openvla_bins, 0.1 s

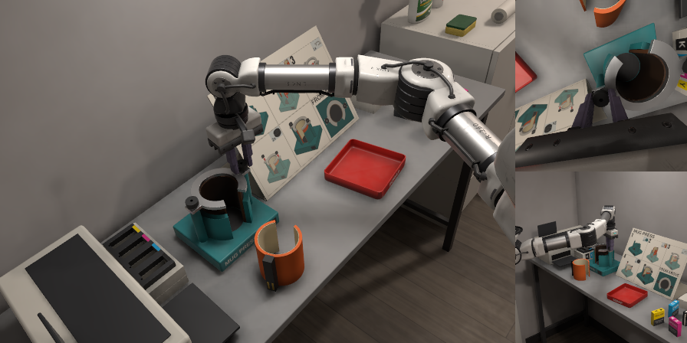R -37 -17 1009, 12 74 66, -79 47 -39, 27. Base. Camera 816, -12 -74 -66

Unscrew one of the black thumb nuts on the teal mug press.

128 128 128 125 112 112 85 128 128 128
